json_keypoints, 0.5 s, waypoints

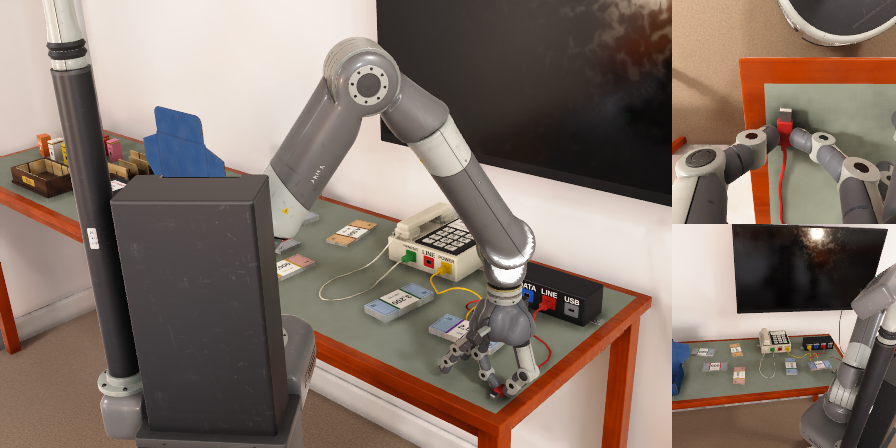R 203 -434 29, -1 -1 -100, 63 78 -1, 9, tips 0 -17 175, 30 110 168, 0 15 177, -30 111 168. Base. Camera -1084 -354 905, 91 15 -40, 14 -99 -5
{"arm": {"points": [204.5, -433.6, 148.7, 194.0, -445.6, 28.9, 211.9, -423.4, 28.5], "thumb": [0.0, -16.6, 174.9], "index": [30.3, 110.1, 167.9], "middle": [0.0, 15.3, 176.9], "ring": [-30.3, 111.4, 167.6]}, "base": [0.0, 0.0, 0.000]}

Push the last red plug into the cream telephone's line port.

{"arm": {"points": [306.7, -399.2, 239.5, 293.0, -391.6, 120.1, 313.2, -388.1, 119.8], "thumb": [0.0, 15.6, 156.7], "index": [30.3, 96.6, 175.4], "middle": [0.0, -31.2, 146.3], "ring": [-30.3, 98.9, 174.2]}, "base": [0.5, 0.0, 0.000]}
